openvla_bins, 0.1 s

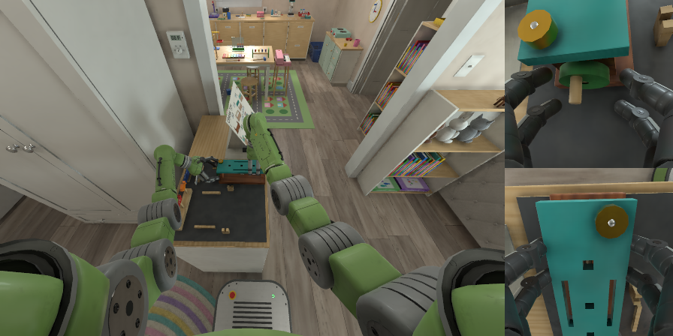R 8 -9 835, -1 62 78, -2 78 -62, 73, tips 18 -45 147, 18 44 146, -18 44 146, -18 -45 146. L -191 21 877, 70 29 65, -2 92 -39, 64, tips 19 37 147, 18 -43 146, -18 -37 146, -18 36 146. Base. Camera 753, -1 -62 -79

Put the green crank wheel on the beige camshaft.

128 128 128 128 128 128 118 128 128 128 128 128 128 128 128 128 128 128 128 126 128 128 128 128 128 121 128 128 128 128 129 128 128 128 128 128 128 128 128 128 128
